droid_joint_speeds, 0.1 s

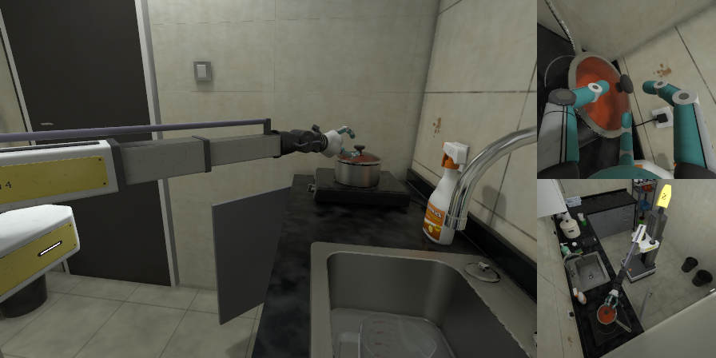R joints -45 165 200 -1 -10 62, 795 736 1010, 70 69 -17, 67 -56 49, 58, tips 0 -36 146, 30 17 147, -34 20 146. Torso joints 571. Camera 653 -273 1192, -15 94 -31, 99 16 0

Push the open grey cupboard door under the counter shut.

[-0.17, -0.091, -0.094, -0.99, -0.04, 1.01, 0.61, 0.000, 0.000, 0.000, 0.000, 0.000, 0.000, 0.005, -0.013, 0.000, -0.029]
